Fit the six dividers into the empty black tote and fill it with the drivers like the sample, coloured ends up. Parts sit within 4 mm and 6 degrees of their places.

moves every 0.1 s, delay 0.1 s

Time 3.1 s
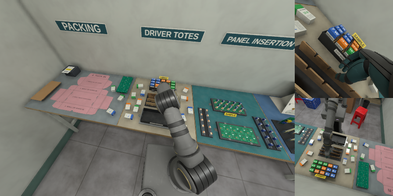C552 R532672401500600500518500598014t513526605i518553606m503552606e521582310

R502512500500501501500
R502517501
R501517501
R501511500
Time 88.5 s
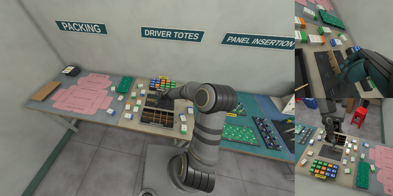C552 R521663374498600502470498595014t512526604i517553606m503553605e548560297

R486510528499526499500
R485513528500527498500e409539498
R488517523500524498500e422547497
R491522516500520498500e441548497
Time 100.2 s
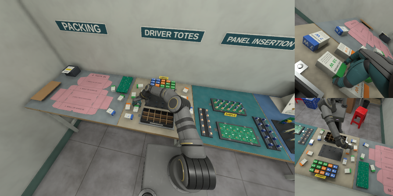C552 R478684373497598480401500517023t513514605i513562606m505537561e540604320

R501463500
R502454499
R508450495502501500500
R518452489503501500500
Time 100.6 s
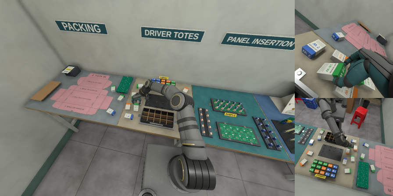C552 R479672373497598480401500517022t513514605i513562606m505537560e542597319

R532462481505501500500
R545474475504501500500
R552484471504501499500
R555489469503501499500
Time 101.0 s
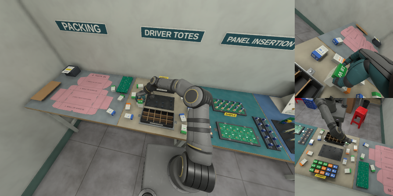C552 R490660367497599486402499519022t513514605i513562606m505537560e552581313

R555490469503500499500
R555491469502500500500
R555490469503500500500
R555491469503501499500
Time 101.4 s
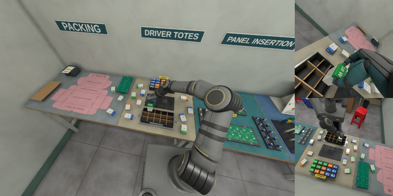C552 R509656356498599490402499519022t513514605i513562606m505537560e565570301

R554491470503501499500e518478460
R551491472502501499500
R542493477502500500500
R530494483
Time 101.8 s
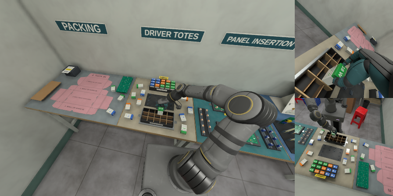C552 R527653346498600494402500521022t513514605i513562606m505537560e572561287

R517497491
hold
hold
hold
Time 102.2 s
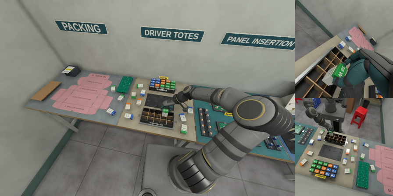C552 R533652343498600495402499520022t513514605i513562606m505537560e574559281

R500500500
R500501500t500505499i501495499m500500499
R501508499502501500500t500509498i501491498m500500498
R501516498504502500500m500500497
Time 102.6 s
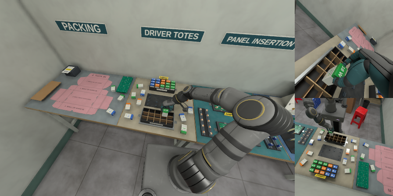C552 R533652342498600495402499520022t513515605i513562606m505537560e574559281

R501524498504502501500t500510498i500491498
R500529499i501491498m500500497
R500531500
R500531500m500500497
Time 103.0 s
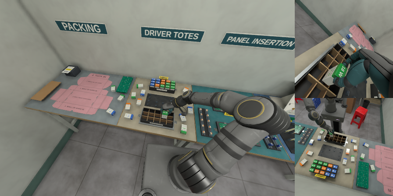C552 R533661342497600499403498522021t513515604i513561605m505537557e578562283

R500527500t501509499
R501523500t501507499i501493499
R501514501t500502500i500498500m500500501
R500507500t500499500i500501500
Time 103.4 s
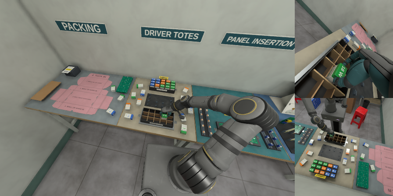C552 R533670342497600499403498522021t513515604i513561605m505537554e581568288

R500501500i500501500
Rt500498500i500502500
hold
hold
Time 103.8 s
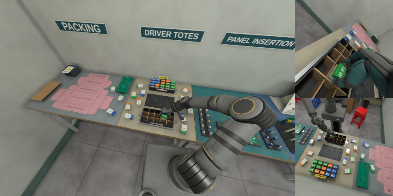C552 R533671342497600499403498522024t513513604i513564606m505537555e582570289

Rt500501500i500501500m500500502
Rt500501500i500501500m500500504
Ri500501500m500500505
Rm500500504
hold
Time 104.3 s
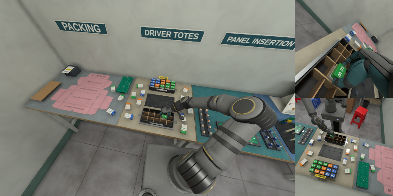C552 R533671342497600499403498522024t513513604i513565606m505536560e582570289

R500498500
R501491499500501499500
R504482497t500498500i500503500
R514477490t500495500i500505500m500500501
R526477482501502500500
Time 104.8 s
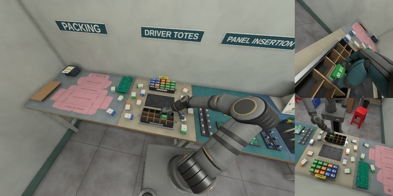C552 R533669342498600499403499523025t513513604i513565606m505536561e581567287

R537484473
R543490468500502499500
R545497466
R546500466500501499500
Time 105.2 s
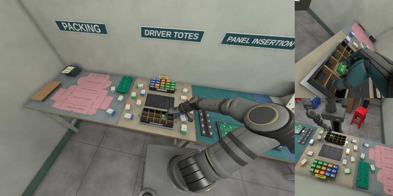C552 R544662334499600500403499525031t512509604i513570606m505536562e581561275

R544505467500502500500
R542511469
R534521474499501499500
R527529481499501499500
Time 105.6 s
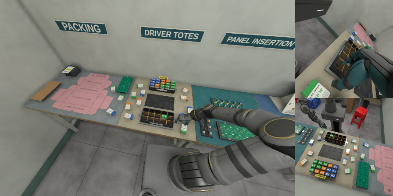C552 R560664322499600501404499527032t512509604i513570606m505536562e583560265

R517532488
R509530494500501499500
R503520498
hold
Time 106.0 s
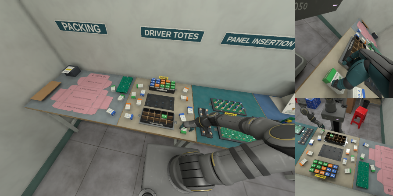C552 R567674316500600500404500528032t512509604i513570606m505536562e590566264

hold
hold
hold
hold
R500507500
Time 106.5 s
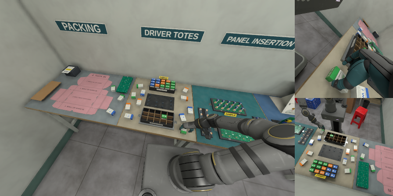C552 R567676316500600500404500528032t512509604i513570606m505536562e591567265

R500515500t500504500i500498500
R500522500
R500521500m500500499
R499514500t500504500i500496500m500500501
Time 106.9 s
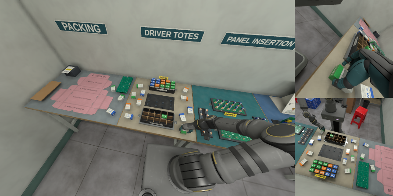C552 R567682316500600500404500528028t513512604i513568606m505536562e594570266

Rt500504500i500495500
Rt500504500i500495500m500500501
Rt500504500i500495500
Rt500499500i500497500
R500498501t500501500m500500499
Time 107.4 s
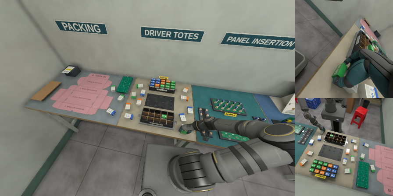C552 R567684316500600500404500528022t513515605i513564606m505536563e595573267

R500489501m500500498
R500477501t500504500i500497500
R500462500i500497499m500500498
R500453501499502501500
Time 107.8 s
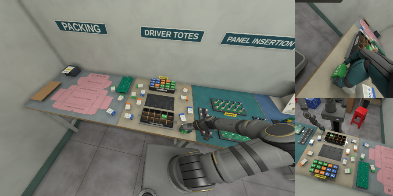C552 R567681316501600500404500528022t513514605i513563606m505536561e594570266

R499451507499511501500
R498456515498521501500
R496468524498532501500
R495481530498538502500
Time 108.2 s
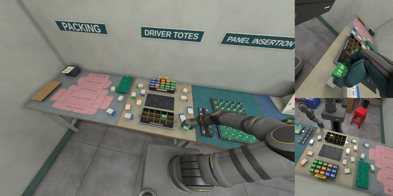C552 R567665318500600499408500538022t512515605i513563605m505536560e583559261

R494491534499541502500
R494494535499542502500
R494495535499542502500
R494496533499542502500
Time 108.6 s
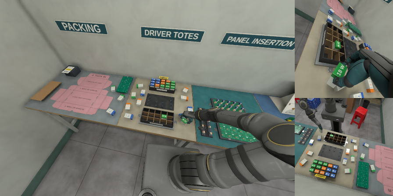C552 R565660329497600497435500576022t512515605i513563605m505536560e577555260

R494496530500542502500
R493496527500541502500
R492495522500541502500
R491495519500541502500e499500509
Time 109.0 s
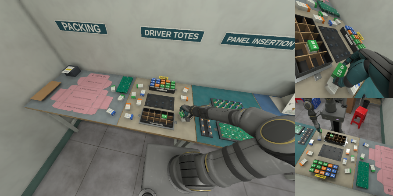C552 R562658340494600499481500598022t512515605i513563605m505536560e574553263

R491495515501542502500e502502510
R491495513501542502500e502504514
R490496510501542502500e497503519
R489495509501541502500e495503523
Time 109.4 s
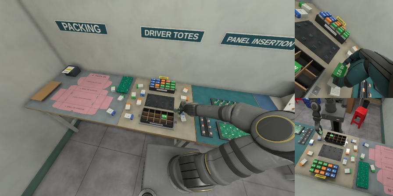C552 R559657346491600503531500595022t512515605i513563605m505536560e573554267

R489495506501541502500e494505527
R489495505502541501500
R489496503502541501500
R489496503502541501500
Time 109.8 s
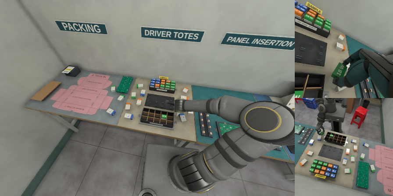C552 R555655348491599509573501568022t512515605i513563605m505536560e571555275

R488495502502541501500
R488495500502541500500
R488495499502541500500
R489496498502539500500e492517529
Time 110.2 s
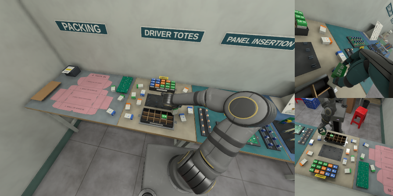C552 R551654349496599515597500524022t512515605i513563605m505536560e568559287

R491497499501531500500
R493498499501522500500
R497499499500512500500
R499499499
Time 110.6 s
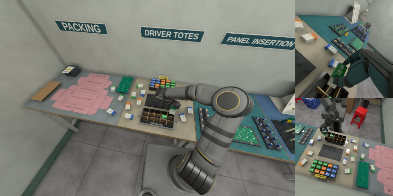C552 R548652349502599517599500484022t512515605i513563605m505536560e565564295

R500499500
hold
hold
R499501499506500498500t501507499i501494500m500500499
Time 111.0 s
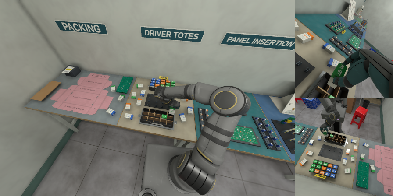C552 R547652349503599517598500479022t512515605i513563605m505536560e565564296

R498503498512500496500t501509498i501491499m500500497
R498510498516500496500t501509498
R498517498515499496500t501509498i501491498m500500497
R499525499m500500497
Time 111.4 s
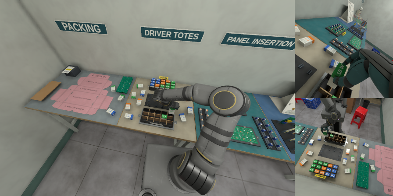C552 R547653349507596528598499479020t513516604i513562606m505536558e563563295

R500530499505500499500
R501531499m500500498
R501530499
R501527499
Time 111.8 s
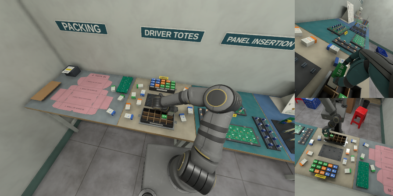C552 R547663348509593536598499480020t513516604i513562605m505537555e562567300

R501523499t500507499i500493499m500501499
R501515499t500502500i500498500m500501500
R501507500t500499500i500501500m500500501
Rt500499500i500501500m500499501
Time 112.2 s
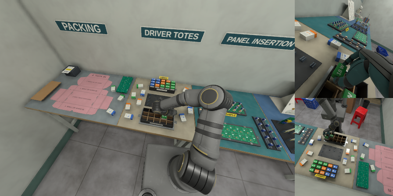C552 R547672348509593536598499479021t513516604i513562605m505537554e562573305

Rt500498500i500502500
hold
hold
Rm500500502
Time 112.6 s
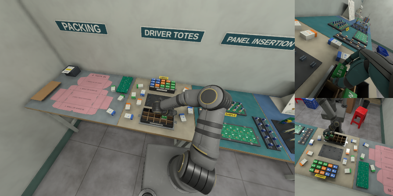C552 R547672348509593536598499479024t512514604i513564605m505536555e562573305

Rm500500505
Rm500500505
Rm500500505
hold
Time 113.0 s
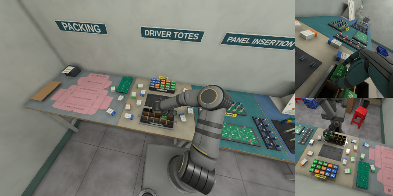C552 R547672348509593536598499479024t513513604i513565605m505536559e562573305

R501498500499499500500
R502489501499495500500m500500501e505492492
R506479505499488500500t500498500i500503500e508483482
R517473516498479500500t500495500i500505500e514476472
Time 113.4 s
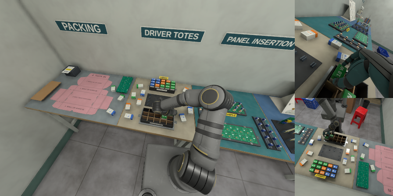C552 R547670348507593536598499483024t512513604i513565605m505536562e562572305

R530476528497471500500i500505500
R541484539496465500500
R547491545496463500500
R549496548496463499500
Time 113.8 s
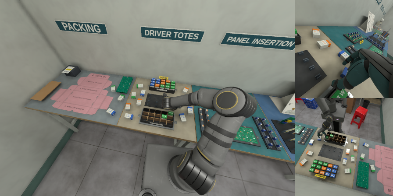C552 R557663358495595532598499517031t512509604i513570605m505536562e568564295

R551498549496463499500
R550500549497463498500
R550500549497463498500e528521499
R546502545498465498500
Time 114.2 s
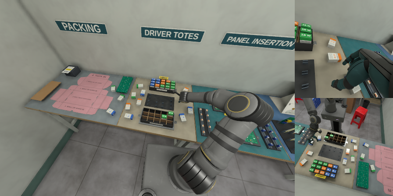C552 R573662375484596522581500558032t512509604i513570605m505536562e576566290

R543504541498468498500
R537511538499469498500
R533522535499468497500
R526532527500471498500
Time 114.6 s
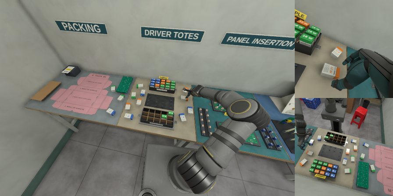C552 R587664388480597512552500585032t512509604i513570605m505536562e585576292

R518536516500476498500
R509531508500484499500
hold
R501507501
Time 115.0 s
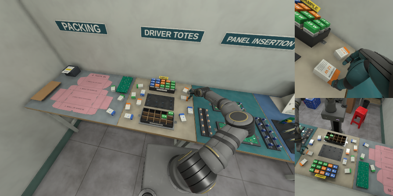C552 R593675394480598505527500596032t512508604i513570605m505536562e595598293

hold
hold
R499508500
R499516499t500504500i500497500
